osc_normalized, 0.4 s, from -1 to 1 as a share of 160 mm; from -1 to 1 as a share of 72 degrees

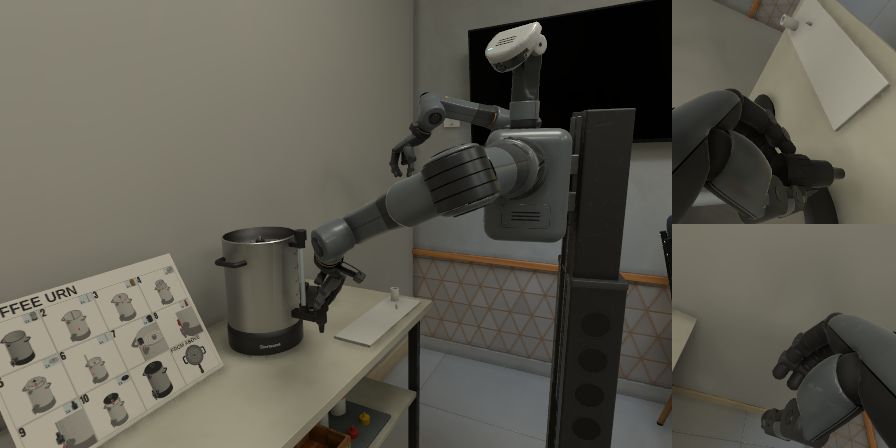R 399 -339 398, 1 0 -100, 87 -50 1, 30, tips 16 23 124, 26 70 125, 6 70 125, -13 40 66. L 493 214 140, 45 -2 -89, 5 100 1, 30, tips 17 -23 123, 26 -69 125, 6 -70 124, -13 -40 59. Base. Camera 116 1163 539, 33 -92 -20, -94 -33 -3

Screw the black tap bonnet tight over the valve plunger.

[0.000, 0.000, 0.000, 0.000, 0.000, 0.000, 0.36, 0.000, 0.000, 0.000, 0.000, 0.000, 0.000, 0.000, 0.000, 0.000, 0.000, 0.000, 0.000, -0.008, 0.012, -0.001, -0.006, -0.001, -0.447, 0.68, 0.000, 0.000, 0.000, 0.000, 0.000, 0.000, 0.000, 0.000, 0.000, 0.000, -0.006, -0.009, 0.000, 0.000, 0.000]
